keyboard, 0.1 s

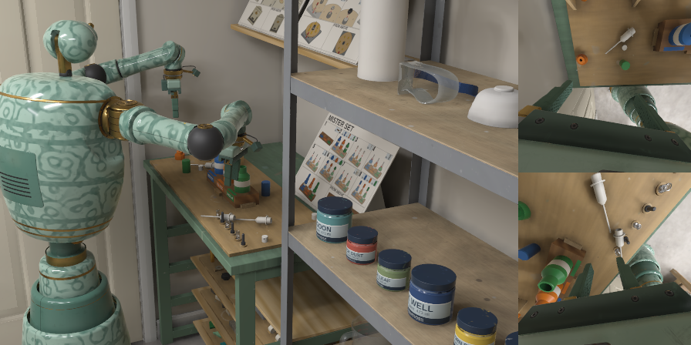R -86 735 1929, -9 99 6, -40 2 -92, 42. L -309 640 2391, 0 100 0, 14 0 -99, 110. Base. Camera 873, 0 35 94, 100 0 0

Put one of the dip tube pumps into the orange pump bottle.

R> d3 f15 s16 e1 j1
